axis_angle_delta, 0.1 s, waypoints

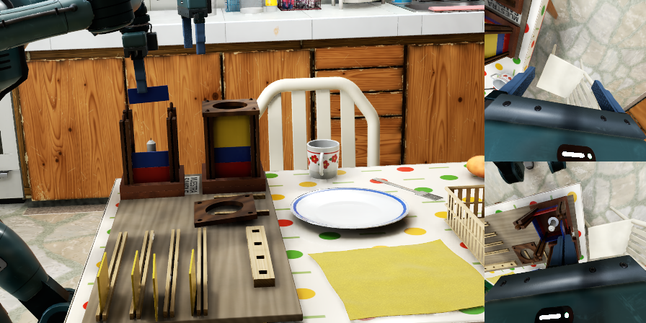R 373 142 227, 6 0 -100, -2 100 0, 1. L 487 371 279, 1 0 -100, -26 97 0, 110. Base. Camera 515 -1469 532, 4 96 -29, 100 -5 -3

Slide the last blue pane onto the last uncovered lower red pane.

right position: -0.1 0.0 -0.4; rotation: 0.79 -0.27 -0.56 0.3; gripper: 0.0
left position: -0.1 0.0 0.0
base: 0.0 0.0 0.0
